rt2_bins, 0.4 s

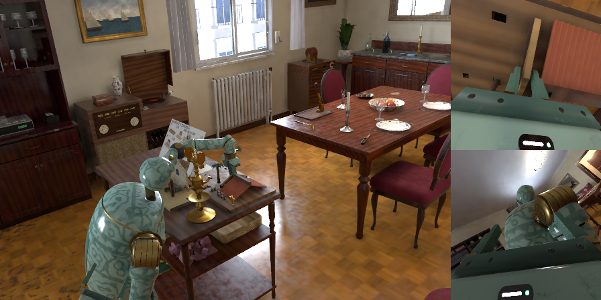R 47 -318 951, 48 72 51, 84 -20 -51, 110. L 652 531 831, 7 3 -100, 44 -90 0, 23. Base. Camera 294 -1429 1814, 15 91 -38, 98 -19 -7

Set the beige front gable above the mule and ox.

0 128 128 128 128 128 128 0 128 128 127 128 128 128 255 128 128 128
